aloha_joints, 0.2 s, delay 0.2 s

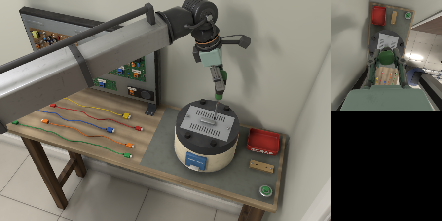R joints 39 97 184 186 -12 -81 38, 711 -592 337, 8 -33 -94, -97 -24 0, 32. Torso joints 707. Base. Camera -15 -709 986, 63 25 -73, 37 -93 0
[0.678, 1.685, 0.184, 0.186, -0.209, -1.412, 0.659, 0.34, 0.707, 0.000, 0.000, 0.000]

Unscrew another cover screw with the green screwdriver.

[0.672, 1.670, 0.231, 0.233, -0.349, -1.705, 1.656, 0.00, 0.707, 0.000, 0.000, 0.000]
